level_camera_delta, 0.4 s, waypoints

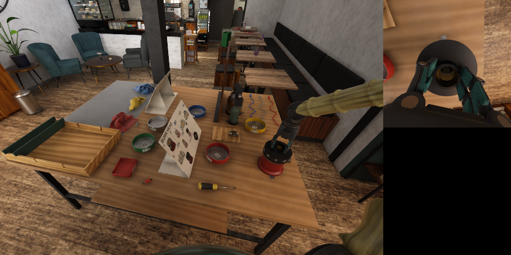R 483 641 604, 1 100 0, 79 0 -62, 55. Base. Head -16 40. Camera 817, 0 64 77, 100 0 0

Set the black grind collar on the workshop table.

R500492500500500500490 B500500500 E500500
